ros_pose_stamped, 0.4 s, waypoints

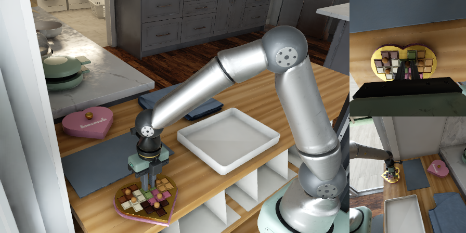R 362 -345 36, 0 -1 -100, -100 4 0, 14. Base. Camera 741 166 695, -57 -62 -54, -76 64 6
pose: {position: {x: 0.3624, y: -0.3451, z: 0.0363}, orientation: {x: 0.692, y: -0.722, z: 0.003, w: 0.002}}
gripper: {position: 0.0136}
base: {forward: 0.0000, left: 0.0000, turn_left: 0.000}

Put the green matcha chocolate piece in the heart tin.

pose: {position: {x: 0.3624, y: -0.3451, z: 0.0343}, orientation: {x: 0.692, y: -0.722, z: 0.003, w: 0.002}}
gripper: {position: 0.0286}
